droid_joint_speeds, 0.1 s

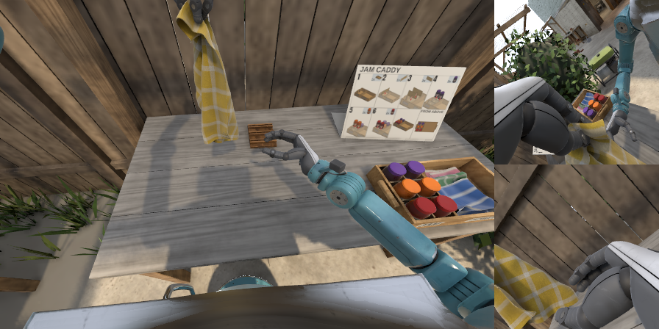R joints 7 37 -26 119 40 -10 83, 466 -93 1035, 25 97 0, 97 -25 0, 36, tips 15 21 125, 21 72 125, 4 72 125. L joints 113 12 -70 39 135 -100 -62, 505 45 1312, -9 -25 -97, 32 91 -26, 0, tips 12 -38 124, 21 -49 125, 2 -49 125. Torso joints 347. Base. Camera 129 -6 1394, 60 -5 -80, -8 -100 0

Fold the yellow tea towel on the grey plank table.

[0.04, -0.23, 0.02, 0.02, -0.12, -0.20, -0.03, 0.69, -0.001, 0.042, -0.010, 0.000, -0.016, 0.000, 0.000, -0.018, 0.000, 0.00, 0.00, 0.00, 0.00, 0.00, 0.00, 0.00, 1.00, 0.000, 0.000, 0.000, 0.000, 0.000, 0.000, 0.000, 0.000, 0.000, 0.000, 0.000, 0.000, 0.00]
